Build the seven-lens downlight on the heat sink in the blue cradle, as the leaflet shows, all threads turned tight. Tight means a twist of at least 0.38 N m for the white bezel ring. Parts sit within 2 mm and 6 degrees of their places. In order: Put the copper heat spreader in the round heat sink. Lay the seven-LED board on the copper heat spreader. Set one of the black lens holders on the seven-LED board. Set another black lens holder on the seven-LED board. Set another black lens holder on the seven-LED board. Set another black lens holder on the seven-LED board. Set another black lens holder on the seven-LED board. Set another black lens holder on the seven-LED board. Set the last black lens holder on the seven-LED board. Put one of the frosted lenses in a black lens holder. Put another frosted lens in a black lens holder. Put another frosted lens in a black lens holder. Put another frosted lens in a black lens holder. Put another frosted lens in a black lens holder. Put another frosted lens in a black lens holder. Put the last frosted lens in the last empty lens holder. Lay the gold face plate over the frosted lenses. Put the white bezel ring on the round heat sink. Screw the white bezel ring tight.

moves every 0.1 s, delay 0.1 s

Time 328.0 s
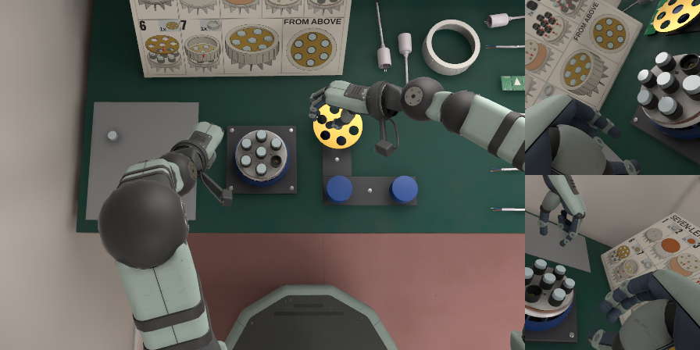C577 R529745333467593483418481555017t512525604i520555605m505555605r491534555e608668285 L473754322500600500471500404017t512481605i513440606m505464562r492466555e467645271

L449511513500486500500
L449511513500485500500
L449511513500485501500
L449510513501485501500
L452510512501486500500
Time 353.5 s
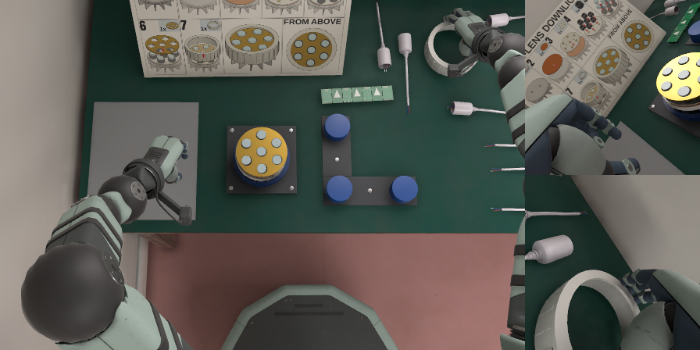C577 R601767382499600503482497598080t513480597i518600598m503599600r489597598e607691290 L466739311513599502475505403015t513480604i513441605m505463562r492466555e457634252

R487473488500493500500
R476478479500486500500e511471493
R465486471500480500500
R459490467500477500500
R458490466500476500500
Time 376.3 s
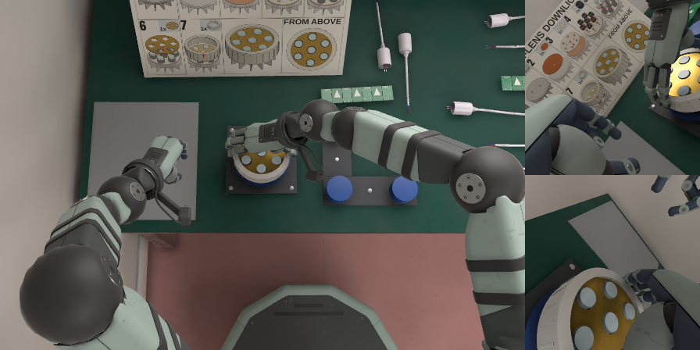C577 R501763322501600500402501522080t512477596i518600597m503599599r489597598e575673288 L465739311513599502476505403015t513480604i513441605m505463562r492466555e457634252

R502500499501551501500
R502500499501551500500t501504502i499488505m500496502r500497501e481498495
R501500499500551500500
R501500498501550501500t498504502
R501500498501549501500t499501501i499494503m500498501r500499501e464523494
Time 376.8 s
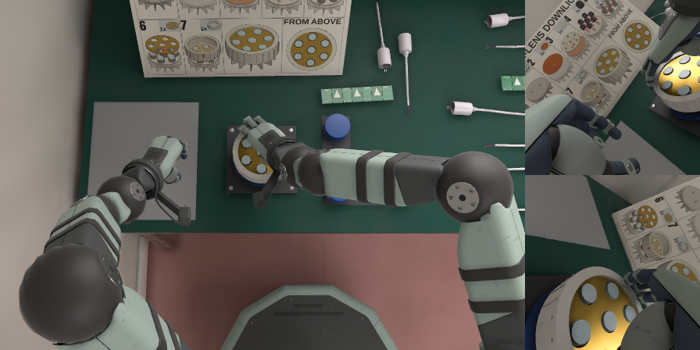C577 R501763322500600500458500591080t514479597i518600597m503599599r489596599e564671284 L465739311513599502476505403015t513480604i513441605m505463562r492466555e457634252

R501500499501547500500t500499500i499500500m500500499r500501500e466536495
R502500499501539500500t500499499i500500499m500501499e471542496
R503501498501524500500t499499499i500501499m500501499r500501499e483531497
R503501498500502500500t498499499m500501499r500501499
R502501499500476499500t500498498i500501499m500502498r500502498
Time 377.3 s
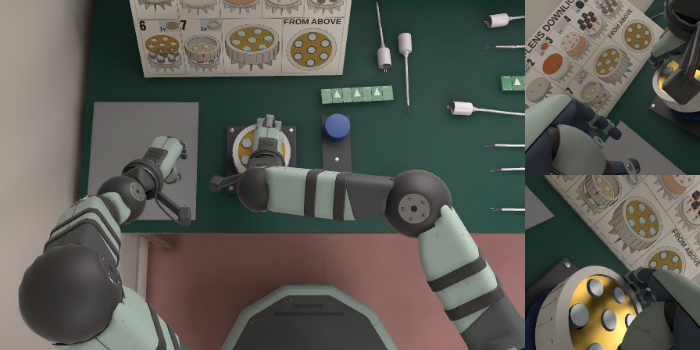C577 R501763322500600500508500600080t513477596i518603595m503601598r489597598e555685283 L465739311513599502476505403015t513480604i513441605m505463562r492466555e457634252

R501500499500457499500t499494495i500505496m500506495r500506496e546492518
R501500499500450500500t500495495i500506495r500509494
R501500499500449500500t499496495r500508494e546488510
R501499499500448500500t500499499i500501500
R500499498499448500500i500499501
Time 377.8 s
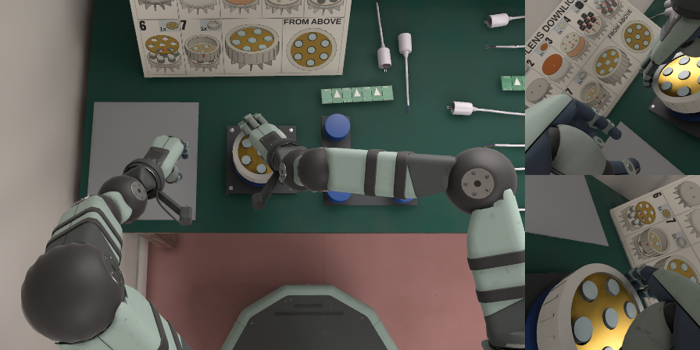C577 R501763322501600500431501572080t513470590i518609591m503607593r489607591e577679290 L466739311513599502475505403015t513480604i513441605m505463562r492466555e457634252

R500499499499448501500t500501502
R500499500500448501500i500499501
R501499500500448501500
R500499499500448500500
R500499499500449500500
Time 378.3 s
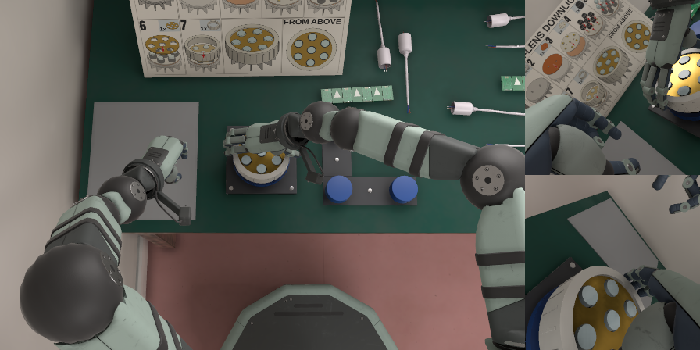C577 R501764322500600501401501487080t513471592i518607592m503607593r489608590e576681290 L466739311513599502476505403015t513480604i513441605m505463562r492466555e457634252

R500498499499453500500
R501498498499461500500
R502499498500468500500
R502500498500473500500i500497502m500500501r500499501
R501499498500482500500i500494505m500496504r500496504
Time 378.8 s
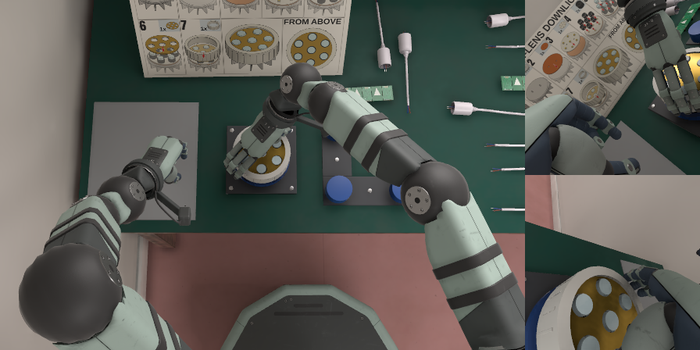C577 R501763322500600500432500427080t513471592i518607593m503607593r489607591e559694286 L465739311513599502476505403015t513480604i513441605m505463562r492466555e457634252

R501499497500491499500i500491506m500492506r500492506e487523493
Ri500494504m500490507r500490507
Ri500498501m500495504r500494504
Rm500495503r500495503
Rt500503502i500496502m500499500r500496502
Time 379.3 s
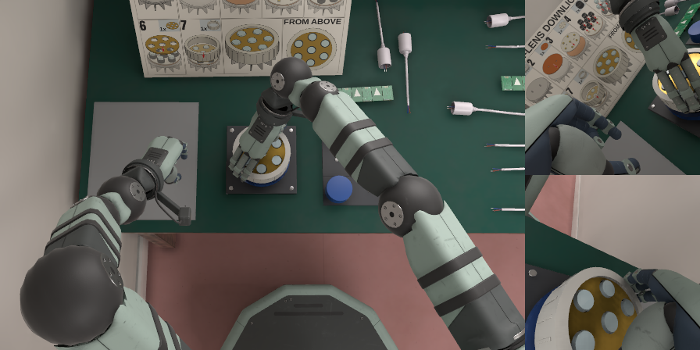C577 R501763322500600500438500421080t513471592i517601597m503599601r489597598e555699284 L465739311513599502476505403015t513480604i513441605m505463562r492466555e457634252

R502499499500502500500t500505503i500495502
R502500499500511500500t500506504i500494503m500498500
R502500499501522501500r500499501
R502499498501528501500t501502501m500496501r500499500
R502499498500535501500i499493503r501498501e525466506
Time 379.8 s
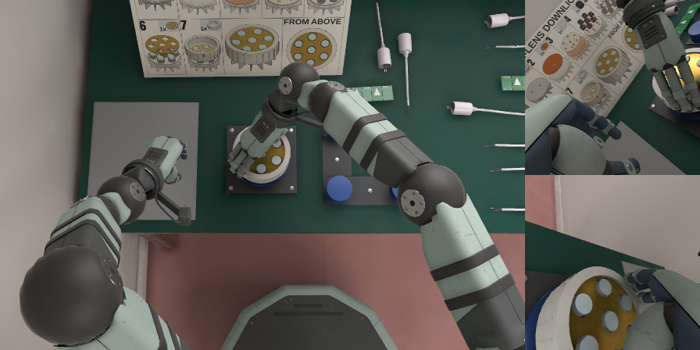C577 R501763322500600501420501440080t512477595i518601597m503599600r489595599e564688288 L466739311513599502475505403015t513480604i513441605m505463562r492466555e457634252

R501500499499543501500t501500499
R501499499500549501500
R501499499500551501500t505499499m498495501r499496501e521475499
R501500498500545501500t509499500i497493503r499495502
R502500499500532501500t511500501i496492504m498494502
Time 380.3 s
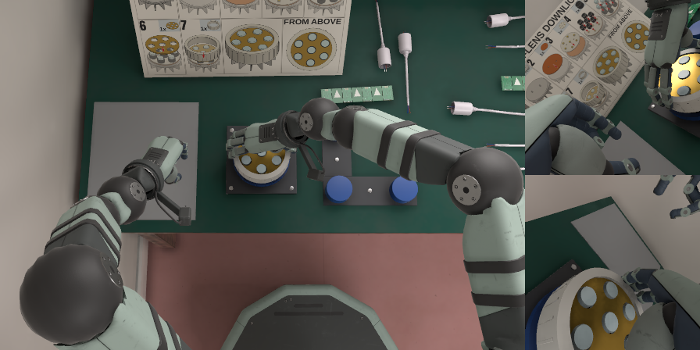C577 R500763321500600500401500515080t509478596i520599598m504599600r490596599e574673288 L466739311513599502476505403015t513480604i513441605m505463562r492466555e457634252

R502500501500491500500
Rt506501501i495493503m498493502r499493502
Rt500502501i496492503m500493502r501494502
Rt492505503i499487505m502490503
Rt490506503r502497501
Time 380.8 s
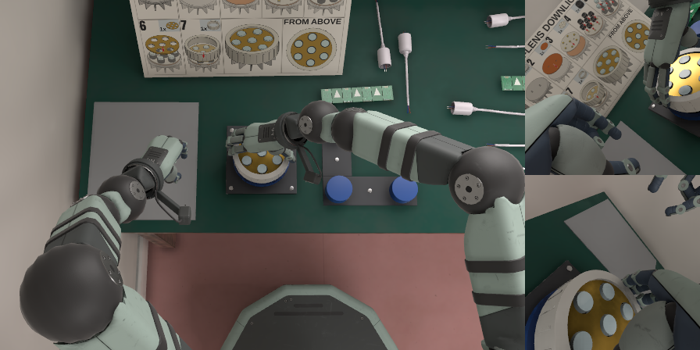C577 R500763321500600499400500507080t521478597i517598599m501597601r488593600e573673288 L465739311513599502475505403015t513480604i513441605m505463562r492466555e457634252

R501499499t490506503m503491503r503496501
hold
Rt490506502i500488505r503495502
hold
R501499499500500500500
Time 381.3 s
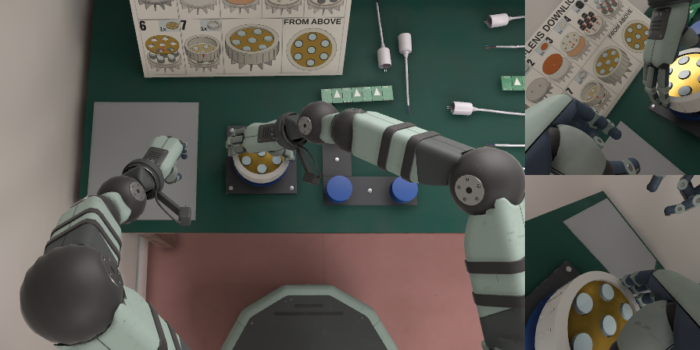C577 R500762321501600499400501508080t518479598i518598599m503597602r489594601e573673288 L466739311513599502475505403015t513480604i513441605m505463562r492466555e457634252

Rt490506501m503490502r503493502
hold
Rm502489502r503492502
Rt490505502i498489504m502491502r502493502
R502501499t497502501i499495502m501496501r501497501
R503502500501498500500t501500500i500501500m500501500r500501500
Rt499500500
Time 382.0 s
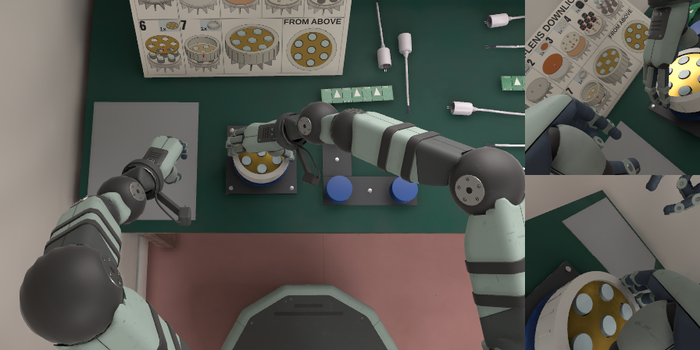C577 R500762321501600500400501508080t519478598i519600599m503599601r489595600e573673288 L465739311513599502476505403015t513480604i513441605m505463562r492466555e457634252

Rt498499499i500499500m500500499r500501499
Rt498499499i500499500m500500499
Rt498498498i500500499m500502498r500502498
R502493499500499501500t498494495i499505495m500506494r501507495
R502483499500500501500t494492492i499508493m501509492r501511491
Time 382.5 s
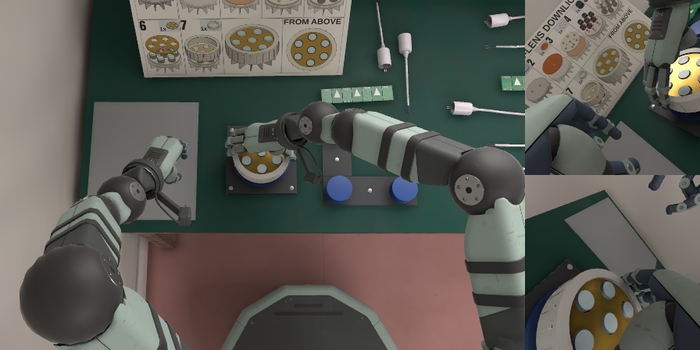C577 R501762321501600500400501507080t518475595i519603596m503602598r489599597e573673287 L465739311513599502476505403015t513480604i513441605m505463562r492466555e457634252

R505472497500505501500i499509491m500509492r501512490
R510466495500511500500i500505495r500508493
R520466493500519500500t499499499i500502499m500502498
R527469490501527500500i500500501
R530473490501529501500
